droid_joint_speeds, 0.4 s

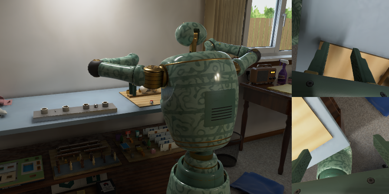R joints 138 72 -106 112 -119 124 16, 459 -369 171, 0 1 -100, -33 -94 -1, 110. L joints 112 51 -91 119 133 -112 19, 469 208 89, -1 0 -100, 100 8 -1, 39. Torso joints 187. Base. Camera -985 778 522, 87 -40 -28, -41 -91 1

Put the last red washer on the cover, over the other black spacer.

[0.00, 0.00, 0.00, 0.00, 0.00, 0.00, 0.00, 0.00, -0.04, -0.85, -0.08, -0.51, -0.13, 0.17, 0.38, 0.65, 0.000, 0.000, 0.000, 0.000]
